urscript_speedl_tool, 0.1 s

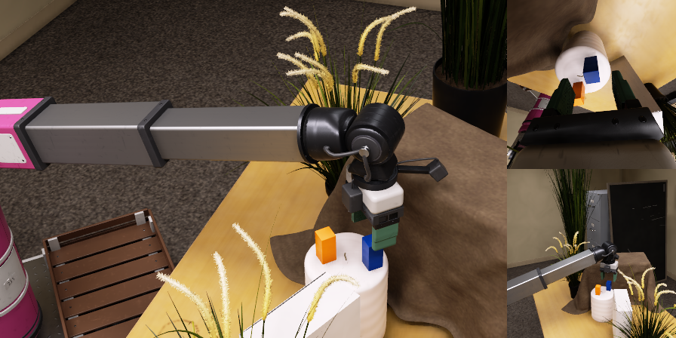R 121 869 920, 0 100 0, 35 0 -94, 62. Camera 1859, -5 62 78, 100 8 0

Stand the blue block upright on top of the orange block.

speedl(in_tool([0.000, 0.000, 0.052, 0.00, 0.00, 0.00]), a=5)
rq_move(87)
